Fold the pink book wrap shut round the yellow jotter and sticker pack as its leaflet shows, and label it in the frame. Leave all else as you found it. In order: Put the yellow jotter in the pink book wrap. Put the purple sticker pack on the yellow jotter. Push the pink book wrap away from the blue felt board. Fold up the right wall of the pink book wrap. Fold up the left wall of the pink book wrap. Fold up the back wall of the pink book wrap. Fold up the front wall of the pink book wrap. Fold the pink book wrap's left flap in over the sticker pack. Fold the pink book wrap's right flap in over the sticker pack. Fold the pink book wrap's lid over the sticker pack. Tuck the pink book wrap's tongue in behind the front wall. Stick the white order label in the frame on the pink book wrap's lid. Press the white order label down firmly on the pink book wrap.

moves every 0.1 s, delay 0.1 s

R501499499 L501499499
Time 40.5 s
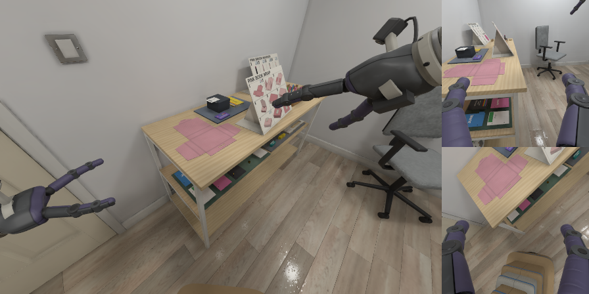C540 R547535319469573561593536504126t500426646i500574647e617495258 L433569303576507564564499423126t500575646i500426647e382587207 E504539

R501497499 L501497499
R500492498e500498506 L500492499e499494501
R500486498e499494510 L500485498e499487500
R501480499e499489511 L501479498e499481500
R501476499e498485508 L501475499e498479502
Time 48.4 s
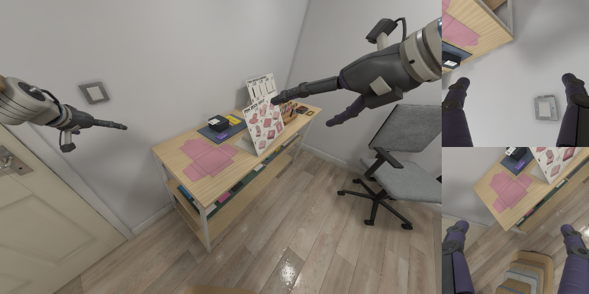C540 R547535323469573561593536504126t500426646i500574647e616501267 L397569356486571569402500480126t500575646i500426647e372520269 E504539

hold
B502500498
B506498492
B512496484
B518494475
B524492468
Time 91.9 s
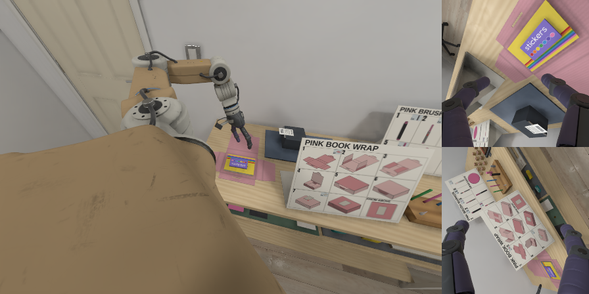C546 R607550234550574544431565468126t500426646i500574647e582491150 L526611366535591477453538580074t500546647i500456647e451540363 E569546

R501515503516530518500 L512465495478467509500
R501516502516530518500 L513466495479467510500
R501515502516531517500 L514468494479468509500
R500514503516530517500 L515470493479469508500
R500514503516530517500e507506511 L516471493479468508500
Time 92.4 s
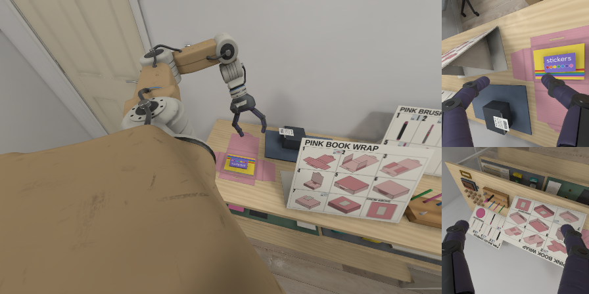C546 R608558236549578539413540529126t500426646i500574647e584492157 L533594364539585465415548522073t500545646i500455647e457538366 E569546

R500514502516530517500e506507510 L518472492479468509500
R500514502516530517500e507508508 L519474491480468509500
R501514502515528516500 L521475490480468508500
R500509501510518510500 L522475490479467508500
L521478491480470507500
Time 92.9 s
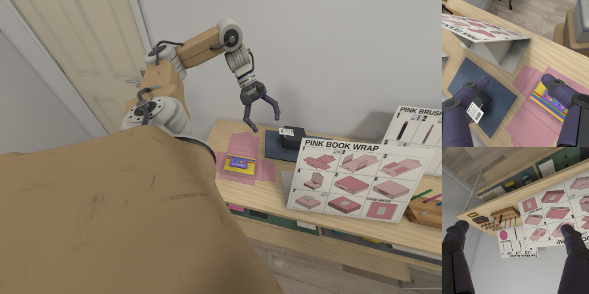C546 R609566238545582536435502576126t500426646i500574647e588496162 L543581360549578460416530455073t500545646i500455647e461536366 E569546

L513486493488481505500
R499498499500500500500 L505493496495492502500
hold
hold
hold
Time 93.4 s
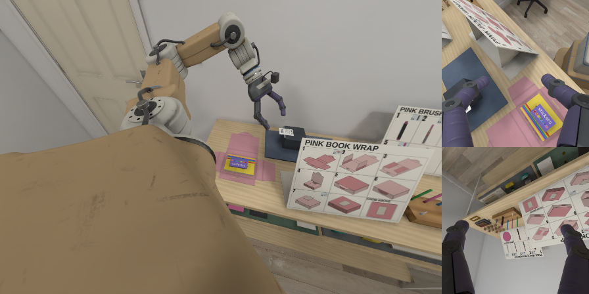C546 R609567238544582536436501577126t500426646i500574647e588496163 L548576358553575460427516434073t500545646i500455647e462536367 E569546

hold
R499498497
hold
R499498497
hold
hold
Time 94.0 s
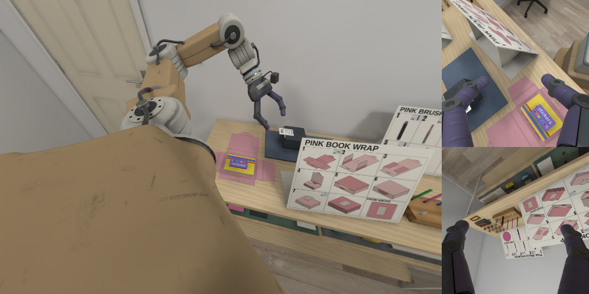C546 R609566238544582536436501577126t500426646i500574647e588496162 L548576358553574460427517434073t500545646i500455647e462536367 E569546

hold
B500500502
B499502508
B498504518
B497507529
B496509539
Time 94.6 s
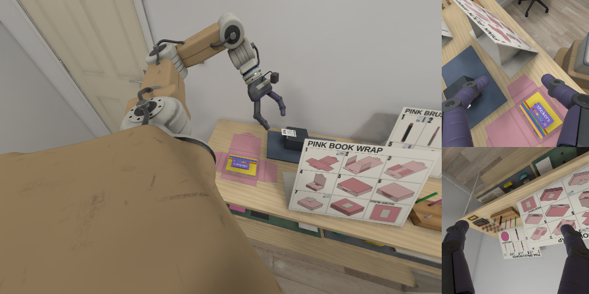C546 R608566238544582536436500577126t500426646i500574647e588496163 L548576358553575460427517434073t500545646i500455647e461536367 E569546

B494511547
B493512555
B492514565
B492516572
B491517575
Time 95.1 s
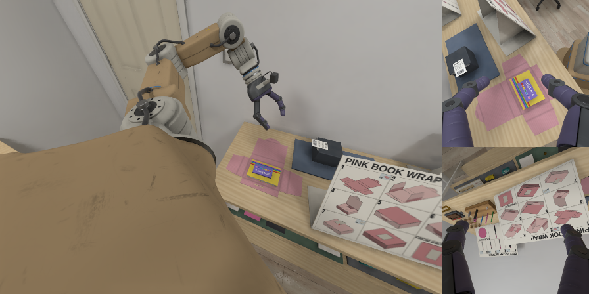C546 R608566238544582536436501577126t500426646i500574647e588496162 L548576358553575460427517434073t500545646i500455647e461536367 E569546

B490518580
B490519583
B490519584
R499499498 B490519585
B490519584
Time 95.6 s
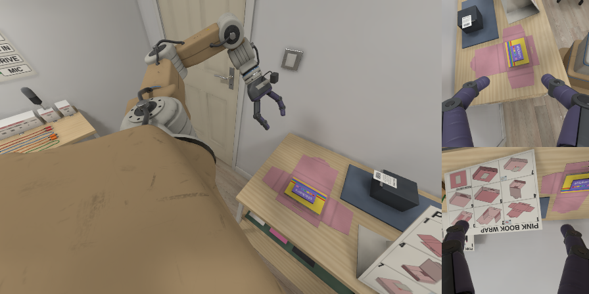C546 R608566238544582536436501577126t500426646i500574647e588496162 L548576358553574460427517434073t500545646i500455647e461536366 E569546

B490518581
B491517576
R499499498501500500500 B492516572
B492514564
R500499498 B493513557
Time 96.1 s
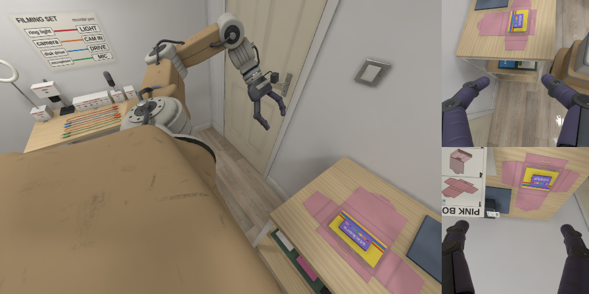C546 R609566238544582536436500577126t500426646i500574647e588496162 L548576358553574460427517434073t500545646i500455647e462536366 E569546

B495511548
B496509538
B497506528
B498504518
B499502508
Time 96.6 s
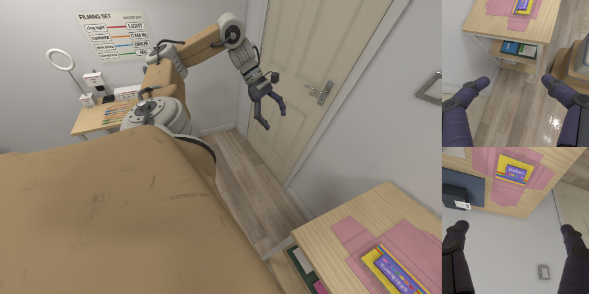C546 R609566238544582536436500577126t500426646i500574647e589496161 L548576358553574460427517434073t500545646i500455647e462536366 E569546

hold
hold
hold
R499502499e504509502 L499502499e502504500
R499508499e508520503 L499508499e502511501
